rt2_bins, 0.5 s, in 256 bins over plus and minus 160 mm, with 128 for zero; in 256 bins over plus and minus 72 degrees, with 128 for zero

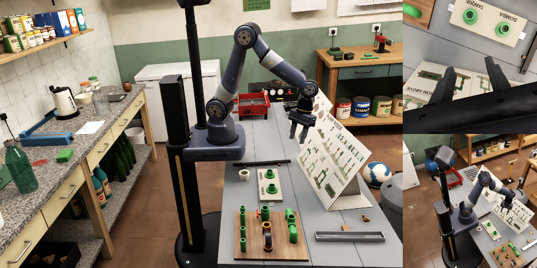R 401 -162 256, -21 -14 -97, -60 80 2, 48. Base. Camera 191 -1397 914, -15 88 -44, 99 12 -10

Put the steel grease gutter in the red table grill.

0 167 47 94 132 123 158 144 128 128 128
